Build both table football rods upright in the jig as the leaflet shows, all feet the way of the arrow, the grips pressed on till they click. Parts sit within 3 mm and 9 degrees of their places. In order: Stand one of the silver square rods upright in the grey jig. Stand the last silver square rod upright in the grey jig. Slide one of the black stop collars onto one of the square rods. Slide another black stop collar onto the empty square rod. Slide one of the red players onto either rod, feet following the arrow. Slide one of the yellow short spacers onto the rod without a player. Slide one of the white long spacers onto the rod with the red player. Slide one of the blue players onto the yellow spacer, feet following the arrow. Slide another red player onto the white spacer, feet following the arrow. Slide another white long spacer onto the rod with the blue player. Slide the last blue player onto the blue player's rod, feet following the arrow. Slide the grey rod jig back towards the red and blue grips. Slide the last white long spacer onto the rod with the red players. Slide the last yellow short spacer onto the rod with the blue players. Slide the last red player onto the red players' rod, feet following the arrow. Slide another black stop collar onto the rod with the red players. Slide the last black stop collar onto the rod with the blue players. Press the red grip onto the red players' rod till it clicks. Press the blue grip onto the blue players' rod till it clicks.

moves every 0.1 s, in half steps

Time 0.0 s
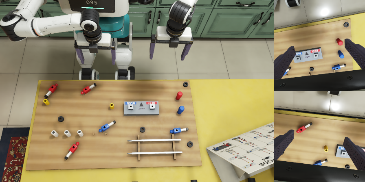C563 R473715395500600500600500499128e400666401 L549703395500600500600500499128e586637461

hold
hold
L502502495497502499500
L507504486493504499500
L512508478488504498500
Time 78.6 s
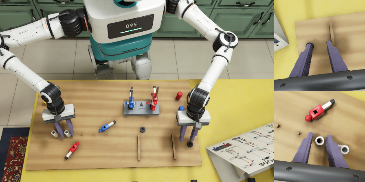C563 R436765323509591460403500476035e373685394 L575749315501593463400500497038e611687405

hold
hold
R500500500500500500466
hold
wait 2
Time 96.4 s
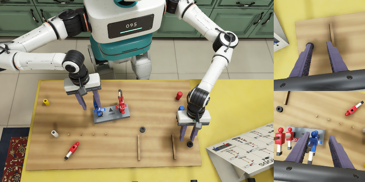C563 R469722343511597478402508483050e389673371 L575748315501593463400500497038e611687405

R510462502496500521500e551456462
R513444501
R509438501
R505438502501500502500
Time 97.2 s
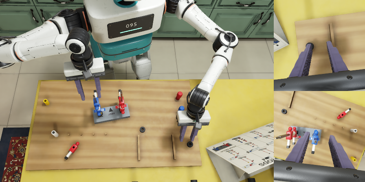C563 R471695344504597475402499479050e399659366 L575749315501593463400500497038e611687405

R485456495488468496500e467494529
R475474493484454493500
R470490495481446491505
R469506498482444488500
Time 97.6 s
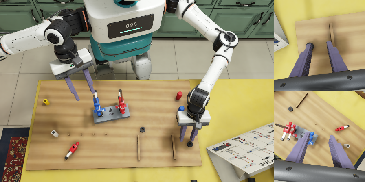C563 R466691343520592467416499446050e389662374 L575749315501593463400500497038e611687405

R470520500482442488518
R472536501483442485500
R476550504487442484531
R478566505491440482500
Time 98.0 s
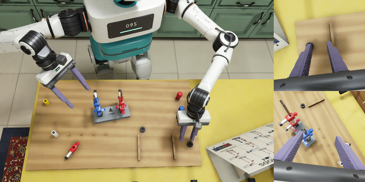C563 R460700343545585471447499415083e374678391 L575749315501593463400500497038e611687405

R482582508491440482513
R486592508492446482500
R492596508495452483500e488524550
R498600505496456484500e497514523
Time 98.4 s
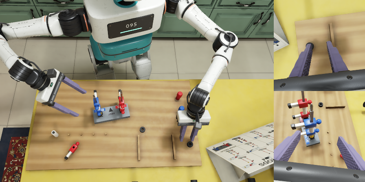C563 R458720345564576489483500401096e368686408 L575749315501593463400500497038e611687405

R502600504498460486500e500504500
R505600507498464486500
R509602507499468487500
R515598505500472489500
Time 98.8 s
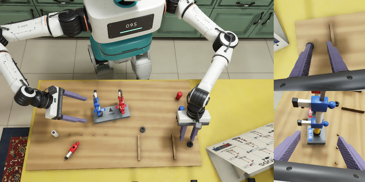C563 R459742346572569507510500400096e369685405 L575749315501593463400500497038e611687405

R519594505501476491500
R524576505500482494500
R524556505499490498500
R514530503500496500500
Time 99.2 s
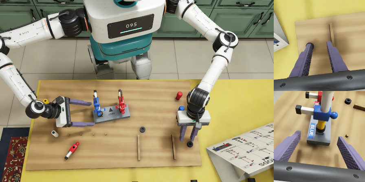C563 R464758347574565517522501402096e373685393 L575749315501593463400500497038e611687405

hold
hold
hold
hold
hold
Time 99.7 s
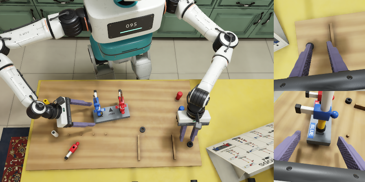C563 R464758347574565517522500402096e374685392 L575749315501593463400500497038e611687405

R519510503499500498497
R535522507499500498492
R542530508499500498500
R541534509499502498497e515500468
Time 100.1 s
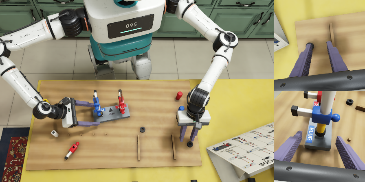C563 R471762348575565516522500402088e375686388 L575749315501593463400500497038e611687405

R534530508
R526522505
R514514503
hold
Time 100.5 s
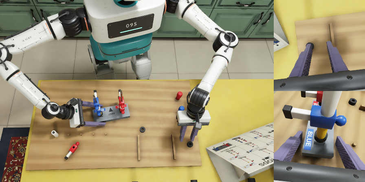C563 R476767349575564516521500402087e378686383 L575749315501593463400500497038e611687405

hold
R500500500500500500460
R500500500500500500460
R500500500500500500460
hold
